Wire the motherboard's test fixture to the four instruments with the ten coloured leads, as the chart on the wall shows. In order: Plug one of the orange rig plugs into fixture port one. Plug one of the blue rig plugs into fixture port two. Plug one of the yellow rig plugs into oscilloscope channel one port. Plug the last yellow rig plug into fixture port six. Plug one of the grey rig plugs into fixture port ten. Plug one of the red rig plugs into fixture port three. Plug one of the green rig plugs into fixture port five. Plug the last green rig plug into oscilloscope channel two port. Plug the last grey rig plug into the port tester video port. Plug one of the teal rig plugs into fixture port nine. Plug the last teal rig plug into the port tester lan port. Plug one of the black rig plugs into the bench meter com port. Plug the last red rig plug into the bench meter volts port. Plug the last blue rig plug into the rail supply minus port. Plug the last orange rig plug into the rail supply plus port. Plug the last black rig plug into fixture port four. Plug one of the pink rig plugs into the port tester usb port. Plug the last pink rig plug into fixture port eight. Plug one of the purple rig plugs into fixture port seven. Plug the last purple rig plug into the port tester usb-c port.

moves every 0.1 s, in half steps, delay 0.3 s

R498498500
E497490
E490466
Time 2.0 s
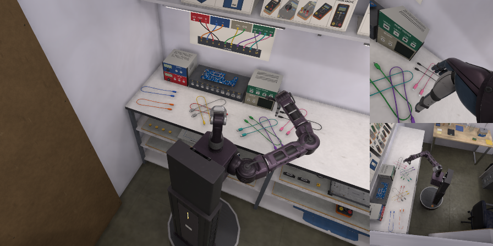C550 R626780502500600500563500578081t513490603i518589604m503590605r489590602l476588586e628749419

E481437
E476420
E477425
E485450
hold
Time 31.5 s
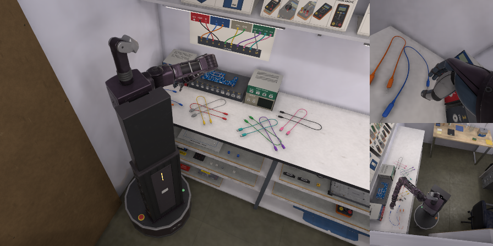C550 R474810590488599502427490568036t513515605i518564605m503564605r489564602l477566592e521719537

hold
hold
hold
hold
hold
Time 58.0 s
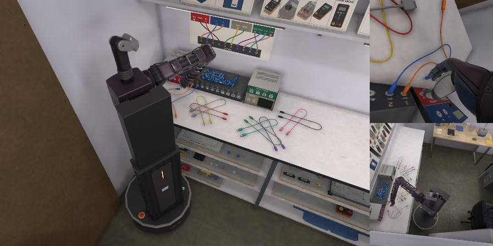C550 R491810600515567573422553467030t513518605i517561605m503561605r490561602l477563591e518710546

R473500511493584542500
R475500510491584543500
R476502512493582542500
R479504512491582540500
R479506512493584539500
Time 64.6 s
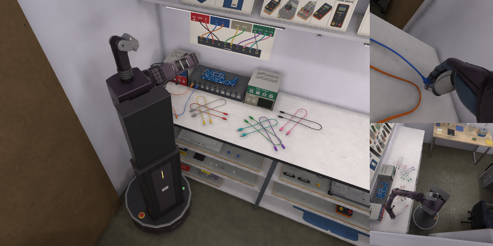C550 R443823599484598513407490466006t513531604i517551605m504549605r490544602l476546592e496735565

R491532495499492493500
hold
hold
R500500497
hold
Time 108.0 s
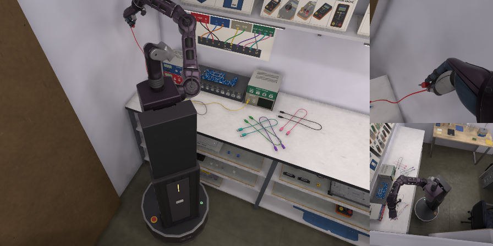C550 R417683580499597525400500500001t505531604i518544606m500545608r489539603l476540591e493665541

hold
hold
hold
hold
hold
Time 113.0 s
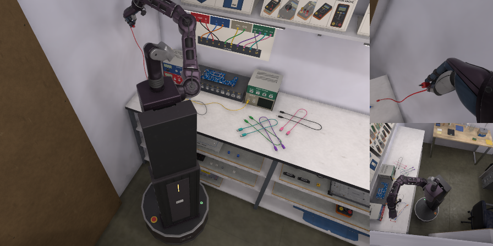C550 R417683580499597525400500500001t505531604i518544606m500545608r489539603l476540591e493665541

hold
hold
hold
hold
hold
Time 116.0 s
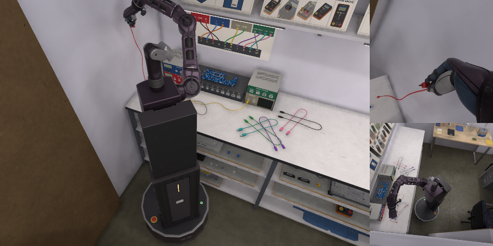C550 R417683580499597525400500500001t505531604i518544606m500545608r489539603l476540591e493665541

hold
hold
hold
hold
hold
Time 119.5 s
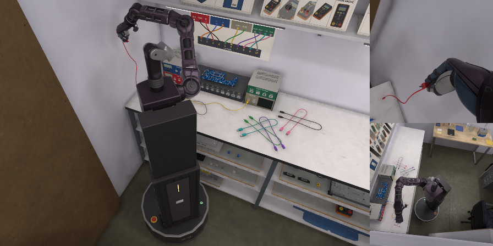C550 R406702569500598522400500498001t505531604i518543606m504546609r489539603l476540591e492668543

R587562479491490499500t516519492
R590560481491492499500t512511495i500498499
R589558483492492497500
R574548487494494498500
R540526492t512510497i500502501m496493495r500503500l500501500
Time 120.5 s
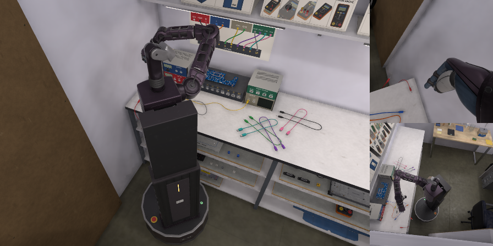C550 R436731559498599512401499486000t500546598i516529600m504545607r489540602l477541591e523682545

Rt510494502
hold
hold
hold
hold
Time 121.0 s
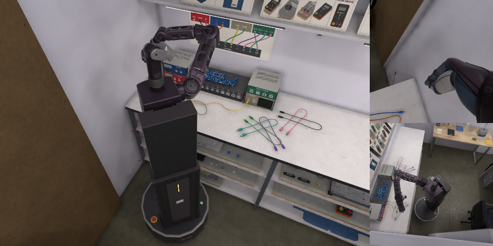C550 R436731559498599512401499486000t509539601i517538604m503545607r489542602l477543591e523682545

hold
Ri501502501
hold
hold
R502512504497502498500t503495501i501505502m500500499r500503500l499503501
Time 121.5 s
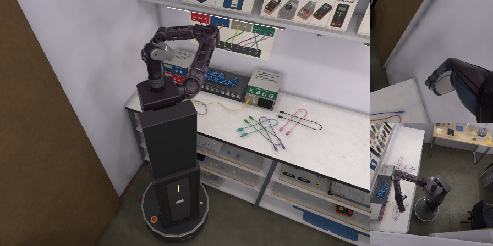C550 R435731559498599512401499486000t509538601i517537604m503544607r489542602l477543591e523682545

R509532511492506494500t503487502i501514503m500507500r500507500l498510501
R523556526487518498500t503479502i502521503m500513500r500516500l499514501
R538572543481530506500t502481501i500518501m500516499l500513500
R554582554475544524500t500489501i499513499r501508499
R567590561472560542500t500496501r500507500l501507499
R569592558475568544500i500503499
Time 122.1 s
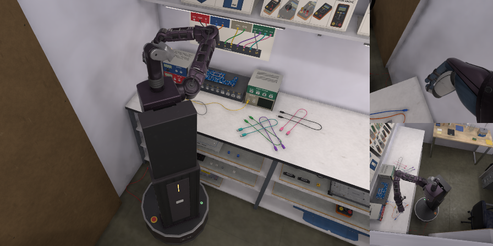C550 R437735561500600508401501489003t511531602i519545606m503548607r489546602l476549592e524685546

R562584547482566539500i500501499e561540467
R552576538487560532500t501501501r500501500e528498478
R536554526492544521500
R523534516496530512500
R513520509497522508500e493490503
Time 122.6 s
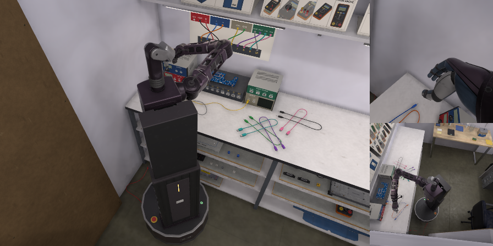C550 R452758575471595493411476540032t512517604i518561606m503561606r489562602l477563592e541702541

R513520509498520506500e504502498
R516522509498520503500e511514495
R514522508498518503500e510518497
R513522507498518503500e510520497
R511522508498518503500e510522497
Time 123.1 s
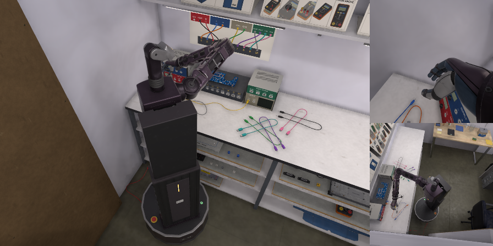C550 R458767580458591498430468563031t513517605i518561605m503561606r489562602l477563592e542699540

R513522507496520505500e511524495
R519532511494530505500e510528497
R536564519489556505500e508554499
R553596526484580501500e505576504
R561618525481592496500e490592507
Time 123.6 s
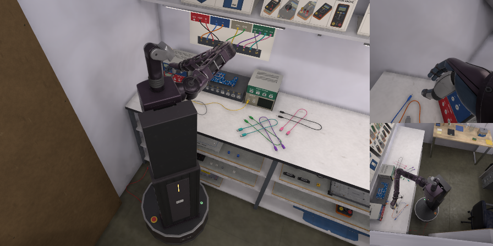C550 R462773582455589503442468575031t513518605i518561605m503561606r489562602l477563592e544704539

R556622518478590489500e475594514
R549630508479588482500e452590525
R542628501481578479500e433582531
R528614496486562478500e423570531
R516592492491542479500e432556522
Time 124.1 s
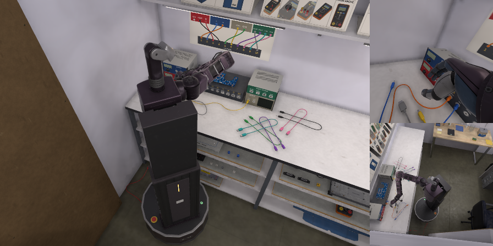C550 R474796588462591518497480598031t513518605i518561605m503562606r489562602l477563592e543721541

R506568492495524484500e448542514
R501544496495510489500
R498520499499502494500
R498506499
hold
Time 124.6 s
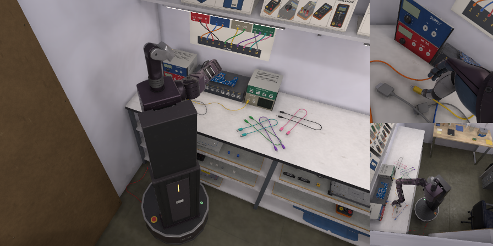C550 R482820588485597519538488592031t513518605i518561605m503562606r489562602l477563592e527737547

hold
hold
hold
R498498499
R499498502
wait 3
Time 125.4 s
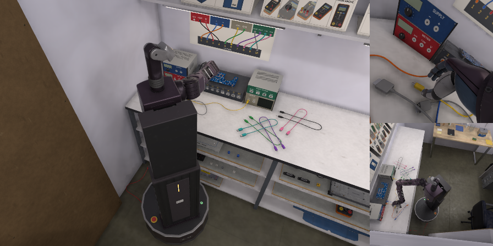C550 R482824588489598518540488591031t513518605i518561605m503562606r489562602l477563592e525739547

R493508500500496500500t500506500i500495500m500494500r500495500l500495500
R489518502500494500500
R486528502500492500500t500506500i500495500m500494500r500495500l500495500
R488530503500494500500t500505500i500495500m500494500r500495500l500495500e491530491
R492528501t500504500i500495500m500494500r500495500l500495500e495530489
R496524499t500505500i500495500m500494500r500495500l500495500
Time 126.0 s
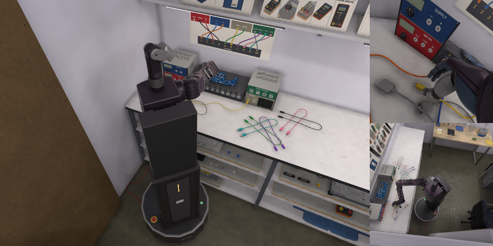C550 R481826588489598518538488592024t513521605i518558605m503557606r489558602l477560592e524740547

R498514499t500505500i500495500m500494500r500494500l500495500
R498508499t500503500i500495500m500494500r500494500l500495500
Rt500506498i499496499m500497498r500493500l500493500
Rt501517494i499491497m500494497r500493500l500493500
Rt503526489i499486494m500491495
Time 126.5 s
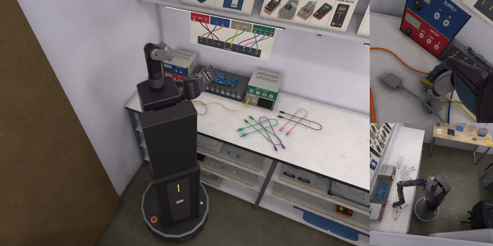C550 R479832589488598517536488593011t513527605i518551606m503549606r489551602l477552592e522745546

Rt503528488i499485494
hold
hold
hold
R504482498
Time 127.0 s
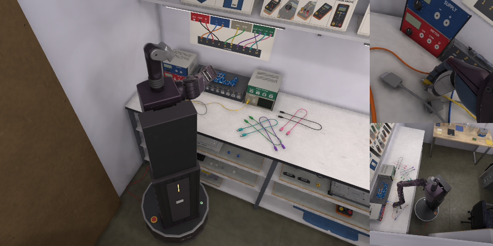C550 R479833589488598518536488593007t513529605i518550606m502548606r489543603l476544592e522745546

R511462495500502500500
R527440493496516502500
R548434485489532505500e548452495
R570442479481554509500e551452490
R582454475477570515500e552462483
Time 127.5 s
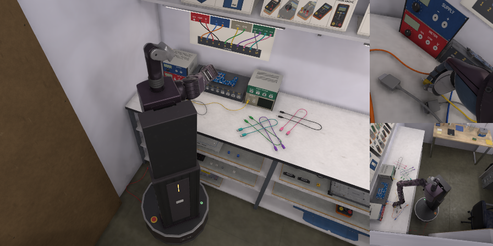C550 R480831589488598517536488593007t513530605i517550606m502548606r489542603l477544592e524743546

R589468473476580520500e555470476
R592476473476582522500e557474469
R593484474480582525500e555478466
R592492475486582527500e557480459
R592498475492582529500e555482456
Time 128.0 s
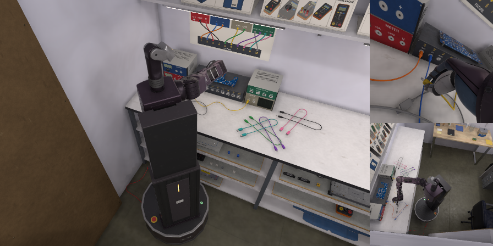C550 R497817584484598509574505567007t513530605i517550606m502548606r489542603l477544592e537734542

R589504476495580531500
R591508477498580530500
R587516482503580530500
R578522488507570525500
R564530494508556520500
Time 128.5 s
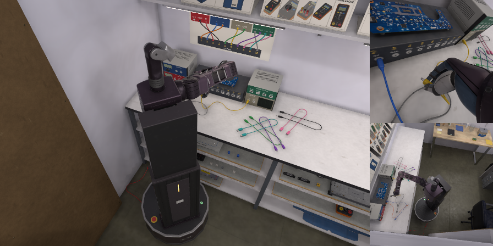C550 R519815578468594515595531504007t513530605i517550606m502548606r489542603l477544592e550729532

R542530503505534511500
R524530508
R508518506
hold
R498500499
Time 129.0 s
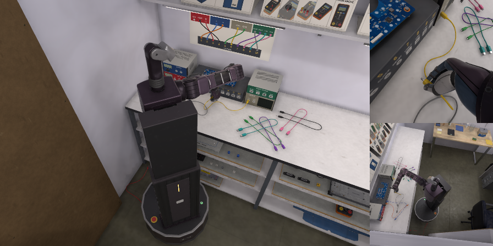C550 R536821576464586538577550459007t513530605i517550606m502548606r489542603l477544592e557728524

hold
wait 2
R505498514503498500500
R510498530
R518498543504496498500
R519498546
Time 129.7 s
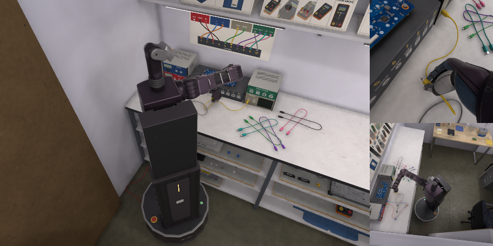C550 R538824577465586538576550459007t513530605i517550606m502548606r489542603l477544592e556730525

R518498543504498498500
R515498538
R511498525
R505498516
R503498510
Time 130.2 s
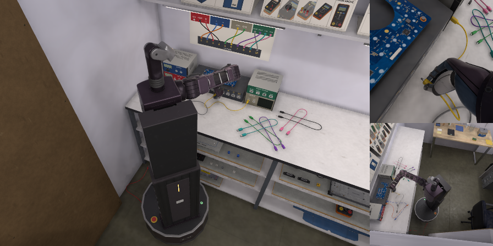C550 R542824586465585539578550462007t513530605i517550606m502548606r489542603l477544592e553732528

R503498507
R504500505
R505502504
hold
R503500502
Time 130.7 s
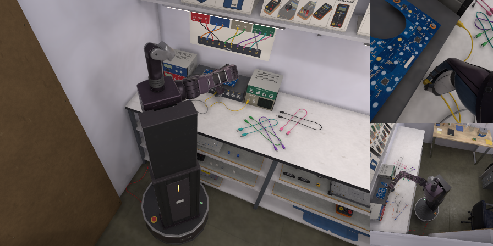C550 R544823591465585539578550462007t513530605i517550606m502548606r489542603l477544592e551733530

hold
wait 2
R502500504t505533483i500481492m502488495l500499500
R505500506t505534481i500480491
R507500510t505535481m502488494
R508500513i500480491m501487494e491500513
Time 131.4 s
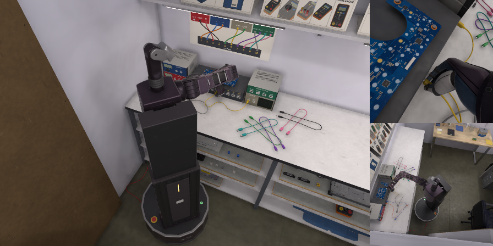C550 R544823591465585540578550462007t512529605i517550606m502548606r489543603l477544592e550733530

R507500515
R505500516
R505498516
R504498515t507536480i497480491r501496499l500499500
hold
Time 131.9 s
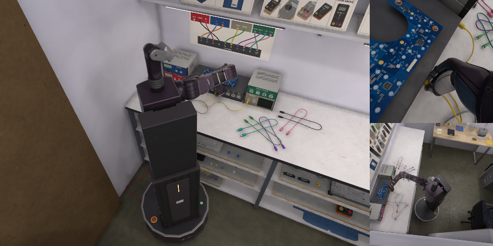C550 R545824592465585539578550462007t511530605i519549606m501548606r489544603l476543592e549733532

hold
hold
hold
R498498503t508532484i502481492m504488494r500499499l500502500
R496498499t506515494i502493497m503499498r500507500l498509501
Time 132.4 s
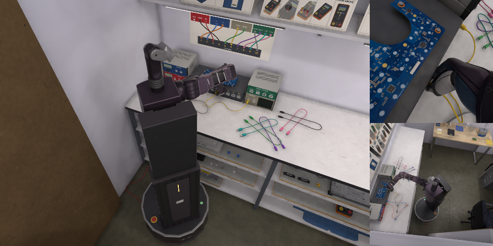C550 R546824593465585539578550462007t509530604i515549606m500549607r489544604l476542592e549733532

R495498496t504493500i503508500m502510499r500514499l499519501
R495496494500500500500t504484500i503513500m500514499r499521500l500520500
R497494490t503481501i502515500m501513499r501513499l501513500
R498492489t501487500i501510499r501509499l501508499
R498484486t500496500i501504500r501503499l501504499
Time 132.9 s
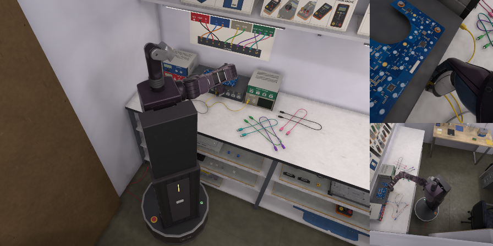C550 R546824593465585540578550462013t511528604i516554605m503554606r489553603l475555593e549733532

R497476483
R492468474i500499500
R482466467500498500500
R464460454497492498500
R447456447495480494500
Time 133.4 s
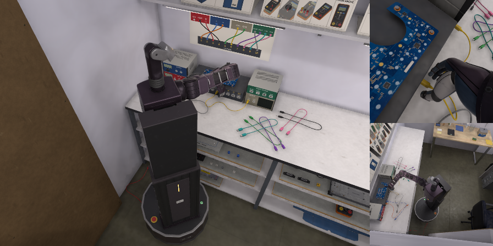C550 R545820590465585539578550462040t513513605i518566605m504565605r489565602l477566592e552730530

R427454447492456487500
R414460452491436479500
R408470463490422473500
R411480473492420470500
R412486481498418469500e473506534
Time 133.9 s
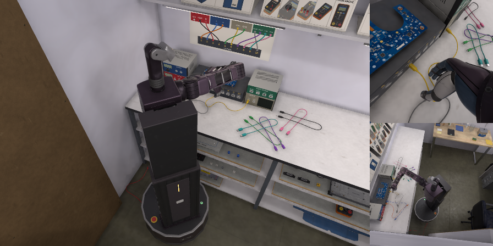C550 R533810578463588529587544477039t513514605i518564605m504565605r489565602l477567591e558725524

R416490483502420470500
R419492486507420470500
R425494485508422471500e470510530
R435496487511430478500e473502527
R447498491512444484500e474496526
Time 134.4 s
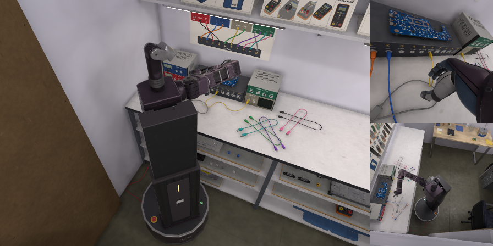C550 R513806572477597505590519539039t513514605i518564605m504565605r489565602l477567591e553726530

R460498493508460489500e480494520
R472498494506474492500e484496515
R485500497504486495500e491496509
hold
hold
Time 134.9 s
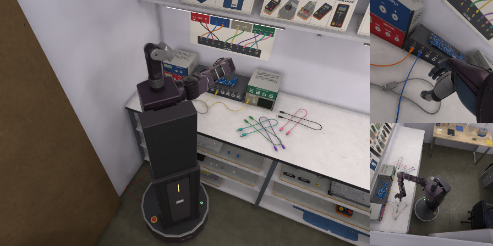C550 R500805570491600505562501579039t513514605i518564605m504565605r489565602l477567591e546726537

hold
B500500499
B500500492
B500500479
B500499464
R499498497 B500499451
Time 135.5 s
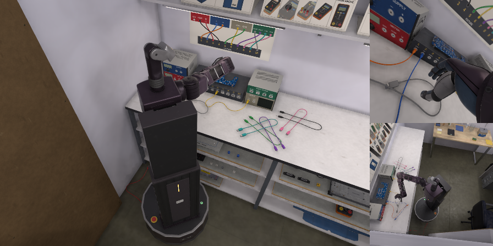C550 R499805570492600506559500581039t513514605i518564605m504565605r489565602l477567591e545726538

B500499440
B500499432
B500499427
B500499426
B500499429
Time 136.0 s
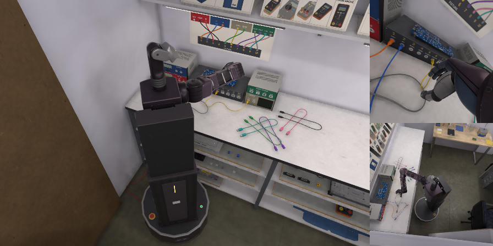C550 R519805562493600507572500570039t513514605i518564605m504565605r489565602l477567591e557726525

B500499434
B500499442
B500499455
B500500469
B500500483
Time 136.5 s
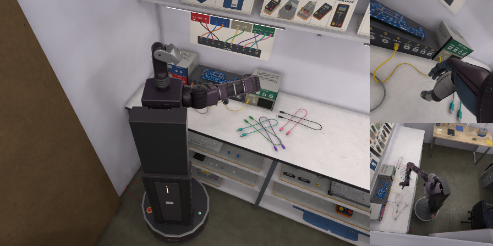C550 R546805544495600509587500549039t513514605i518564605m504565605r489565602l477567591e573726498

R496500499500500500500
hold
hold
hold
E503500
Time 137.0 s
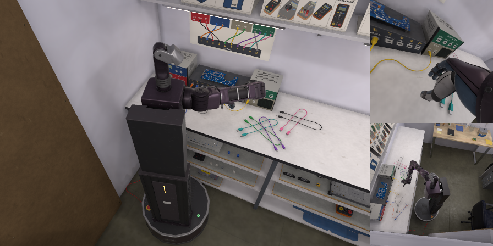C550 R553805536496600509591500542039t513514605i518564605m504565605r489565602l477567591e578726487

E519500
E548500
E583500
E613500
E631500
E634500
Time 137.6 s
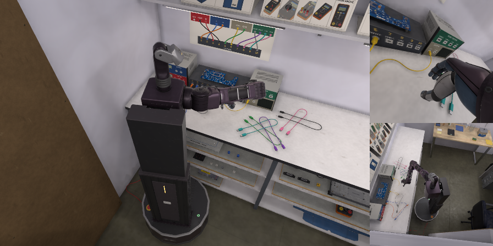C550 R553805536496600509591500542039t513514605i518564605m504565605r489565602l477567591e578726487

E622500
E597500
E561500
hold
hold
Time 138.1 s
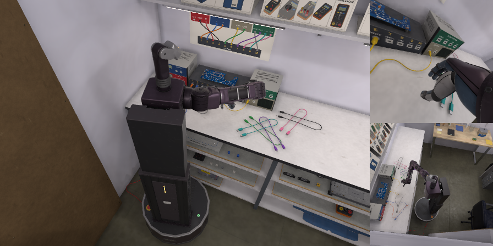C550 R553805537496600509591500542039t513514605i518564605m504565605r489565602l477567591e578726487

hold
hold
hold
hold
R500496521500496500500
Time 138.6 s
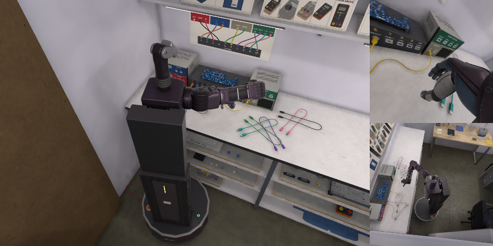C550 R553805537496600509591500542039t513514605i518564605m504565605r489565602l477567591e578726487

R497494543500492500500
R484498567499484498500
R463504584501476497500
R433508592501468497500e457508578
R408510593501466497500e446510587
R389512583501466497500e434516589
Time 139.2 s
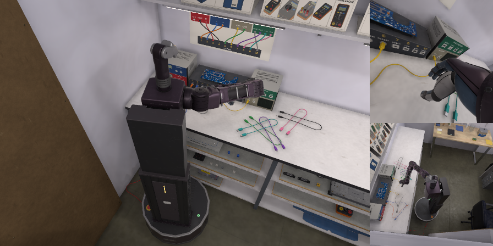C550 R552805546496600508587500549039t513514605i518564605m504565605r489565602l477567591e576726490

R377514571501468497500e428518583
R373514560502472499500e421524576
R372516551502474499500e417522569
R368518544500476500500
R368518540500478500500
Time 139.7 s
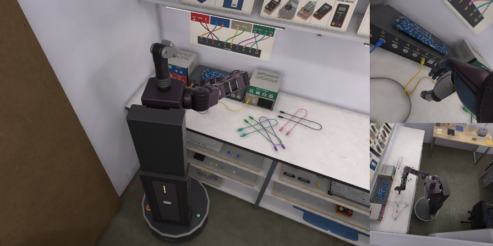C550 R528809567496600507571498571039t513514605i518564605m504565605r489565602l477567591e562729512

R365520535502480499500e400530547
R366522532502480499500e394528541
R366526527502480499500e389530532
R366528525502480499500e388534522
R383530517502484499500e398532511
